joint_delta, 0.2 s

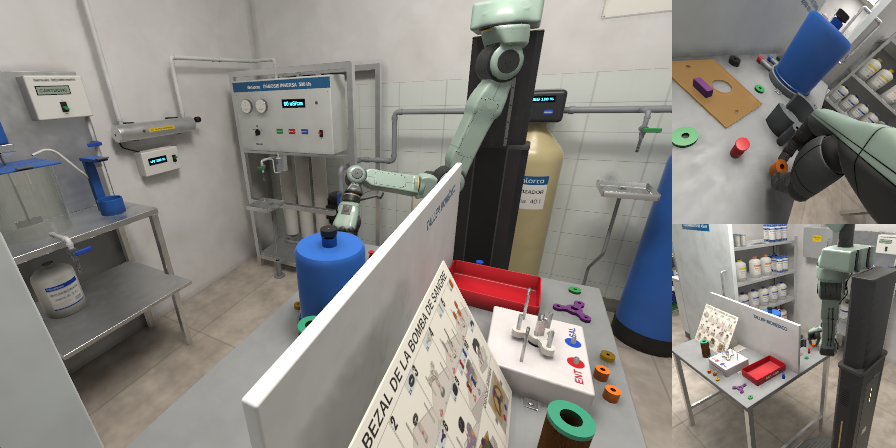R joints 59 14 88 34 -86 -64, 442 -377 39, 0 -1 -100, 99 13 0, 7, tips 19 37 149, 21 74 150, 9 53 77, -14 50 69. Torso joints 704. Base. Camera 1379 108 576, -80 -46 -38, -48 88 -5

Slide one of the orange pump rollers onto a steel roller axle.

R480512530496465541493t501513496i502487496m500501499r500501499 B500500500
